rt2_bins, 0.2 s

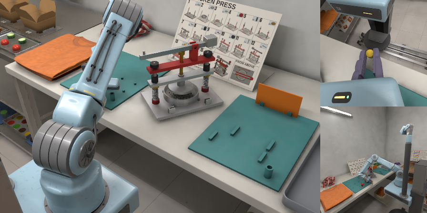R 357 256 900, -74 -45 -50, -51 86 -1, 16. Base. Camera -245 -541 1580, 62 52 -59, 63 -78 -2

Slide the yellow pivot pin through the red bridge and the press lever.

0 128 128 131 128 128 128 255 128 128 128
